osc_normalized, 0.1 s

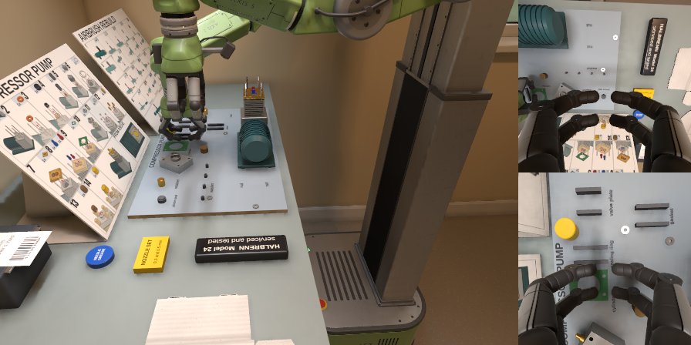R 554 -34 832, -1 -30 -96, -100 0 0, 18, tips 18 -17 130, 18 17 131, -18 17 131, -18 -17 131. L 490 239 1010, 0 0 -100, -1 100 0, 14, tips 18 15 131, 18 -15 131, -18 -15 130, -18 15 131. Base. Camera 390 846 1278, -4 -83 -55, -100 5 0

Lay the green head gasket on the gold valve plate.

[0.001, 0.003, -0.032, 0.000, 0.000, 0.000, 0.71, 0.000, 0.000, 0.000, 0.000, 0.000, 0.000, 0.000, 0.000, 0.000, 0.000, 0.000, 0.000, 0.000, 0.000, 0.000, 0.000, 0.000, 0.000, 0.77, 0.000, 0.000, 0.000, 0.000, 0.000, 0.000, 0.000, 0.000, 0.000, 0.000, 0.000, 0.000, 0.000, 0.000, 0.000]
